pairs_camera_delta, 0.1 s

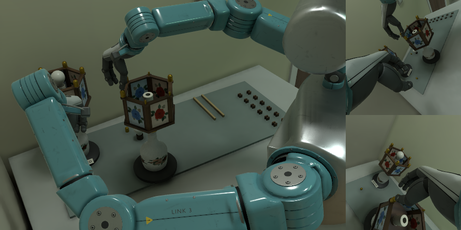R -156 -90 1058, 0 82 58, -69 -42 60, 24, tips 15 27 124, 24 66 125, 6 67 125. L -229 47 903, 4 79 61, -2 61 -79, 34, tips 15 -22 124, 24 -71 125, 7 -71 125. Base. Camera 927, -5 -80 -60

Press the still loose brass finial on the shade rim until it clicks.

R: position x=+0 y=+15 z=+12 rotation rx=+0.2 ry=+0.2 rz=-0.2 grip=-1 thumb thumb_x=+0 thumb_y=+0 thumb_z=+0 index index_x=+0 index_y=+0 index_z=+0 middle middle_x=+0 middle_y=+0 middle_z=+0 | L: position x=-1 y=+0 z=+1 rotation rx=-0.1 ry=+0.1 rz=+0.0 grip=-1 thumb thumb_x=+0 thumb_y=+0 thumb_z=+0 index index_x=+0 index_y=+1 index_z=+0 middle middle_x=+0 middle_y=+0 middle_z=+0 | base forward=+0 left=+0 turn_left=+0.0
